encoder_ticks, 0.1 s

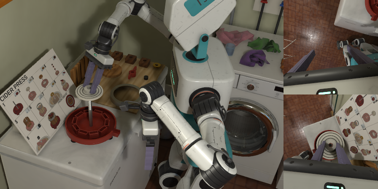R joints 118 27 -98 100 -78 73 37, 490 -27 257, 30 22 -93, 60 -80 0, 41. L joints 153 82 -117 130 -60 111 -128, 270 340 259, 0 0 -100, 0 -100 0, 128. Torso joints 377. Base. Camera 377 1271 1243, -6 -78 -62, -100 5 5
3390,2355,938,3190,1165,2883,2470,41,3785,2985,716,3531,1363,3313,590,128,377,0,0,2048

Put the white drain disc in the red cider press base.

3388,2355,936,3193,1161,2880,2472,1,3785,2985,716,3531,1363,3313,590,128,377,0,0,2048
